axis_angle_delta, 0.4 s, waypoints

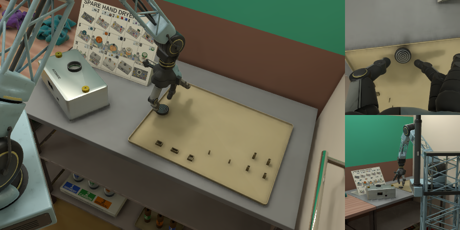R 661 269 918, -1 0 -100, 89 45 -1, 63, tips 0 -44 176, 30 124 157, 0 42 178, -30 125 157. Base. Camera 196 -561 1823, 37 59 -72, 89 -44 9

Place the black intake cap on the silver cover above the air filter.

position: 0.0 0.2 -4.1; rotation: 0.22 -0.97 0.06 0.5; gripper: 6.4; index: 0.0 0.0 0.0; middle: 0.0 0.1 0.0; ring: 0.0 0.0 0.0
base: 0.0 0.0 0.0
